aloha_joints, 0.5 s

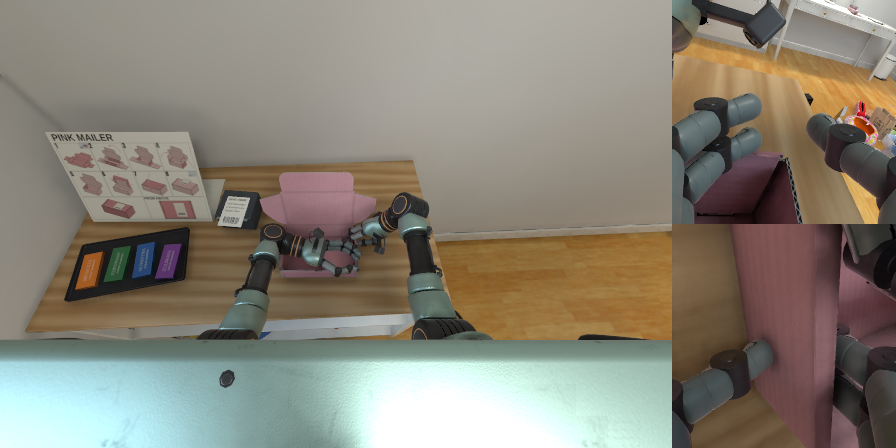R joints 10 -8 81 25 -89 -89, 474 -59 43, 1 54 -84, 0 84 54, 5, tips 0 -15 141, 12 7 144, -12 8 145. L joints 7 -8 67 71 -95 -2, 386 -52 106, -20 -97 -16, -95 15 27, 26, tips 0 22 146, 12 -21 146, -12 -21 147. Torso joints 825. Base. Head 0 60. Camera 119 -1 770, 50 0 -86, 0 -100 0
[0.120, -0.133, 1.161, 1.232, -1.663, -0.036, 0.21, 0.000, 0.022, 0.146, 0.012, -0.021, 0.146, -0.012, -0.021, 0.147, 0.177, -0.132, 1.405, 0.438, -1.559, -1.545, 0.04, 0.000, -0.015, 0.141, 0.012, 0.007, 0.144, -0.012, 0.008, 0.145, 0.825, 0.000, 0.000, 0.000, 0.001, 1.042]

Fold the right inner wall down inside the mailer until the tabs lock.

[0.158, -0.126, 1.044, 1.235, -1.632, -0.108, 0.22, 0.000, 0.022, 0.146, 0.012, -0.021, 0.146, -0.012, -0.023, 0.147, 0.183, -0.131, 1.364, 0.448, -1.535, -1.555, 0.00, 0.000, -0.008, 0.140, 0.012, -0.007, 0.136, -0.012, -0.007, 0.137, 0.824, 0.000, 0.000, 0.000, 0.001, 1.042]
